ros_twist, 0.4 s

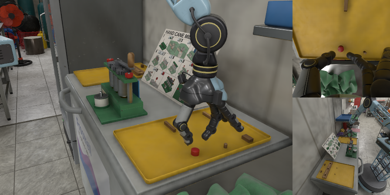R 438 -626 929, -1 1 -100, 94 -35 -1, 33, tips 0 -30 176, 30 123 159, 0 27 178, -30 122 159. Base. Camera -67 -924 1286, 65 65 -39, 70 -71 0

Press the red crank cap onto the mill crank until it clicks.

twist: {linear: {x: -0.002, y: 0.002, z: -0.086}, angular: {x: 0.00, y: 0.00, z: 0.00}}
gripper: {position: 0.034}
thumb: {thumb_x: 0.000, thumb_y: 0.000, thumb_z: 0.000}
index: {index_x: 0.000, index_y: 0.002, index_z: -0.002}
middle: {middle_x: 0.000, middle_y: 0.000, middle_z: 0.000}
ring: {ring_x: 0.000, ring_y: 0.000, ring_z: 0.001}
cmd_vel: {linear: {x: 0.000, y: 0.000}, angular: {z: 0.000}}
